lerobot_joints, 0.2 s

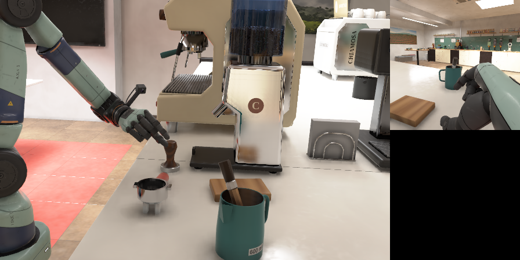R joints -38 10 17 127 99 -92 -6, 401 131 122, 78 -23 -58, 17 -82 54, 34, tips 15 13 124, 15 81 126, 6 44 74, -10 40 65, -21 39 60. Camera 544 -817 409, -6 96 -26, 100 8 3
{"j1.pos": -38.3, "j2.pos": 9.6, "j3.pos": 16.7, "j4.pos": 126.6, "j5.pos": 99.2, "j6.pos": -91.5, "j7.pos": -5.8, "grip.pos": 36, "thumb_x.pos": 15.2, "thumb_y.pos": 13.0, "thumb_z.pos": 124.3, "index_x.pos": 14.7, "index_y.pos": 80.6, "index_z.pos": 125.6, "middle_x.pos": 6.4, "middle_y.pos": 43.9, "middle_z.pos": 73.8, "ring_x.pos": -9.8, "ring_y.pos": 39.8, "ring_z.pos": 65.4, "little_x.pos": -21.4, "little_y.pos": 39.2, "little_z.pos": 59.8}

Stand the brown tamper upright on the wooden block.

{"j1.pos": -40.9, "j2.pos": 9.2, "j3.pos": 19.5, "j4.pos": 126.1, "j5.pos": 104.9, "j6.pos": -90.0, "j7.pos": 4.3, "grip.pos": 36, "thumb_x.pos": 15.3, "thumb_y.pos": 13.1, "thumb_z.pos": 124.3, "index_x.pos": 14.7, "index_y.pos": 80.5, "index_z.pos": 125.6, "middle_x.pos": 6.4, "middle_y.pos": 43.9, "middle_z.pos": 73.6, "ring_x.pos": -9.8, "ring_y.pos": 39.8, "ring_z.pos": 64.8, "little_x.pos": -20.7, "little_y.pos": 39.0, "little_z.pos": 59.5}
